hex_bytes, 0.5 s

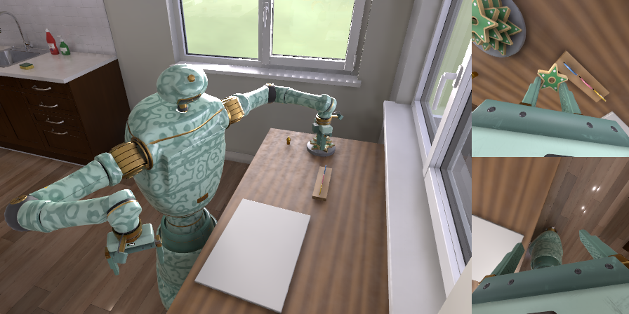R -291 721 552, -1 100 0, -96 -1 -28, 110. L 373 809 1268, 1 100 -1, 12 -1 -99, 36. Base. Camera 943, -2 56 83, 100 4 0

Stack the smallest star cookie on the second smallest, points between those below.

800800800800800800000A712A28038147E441FB20800800800
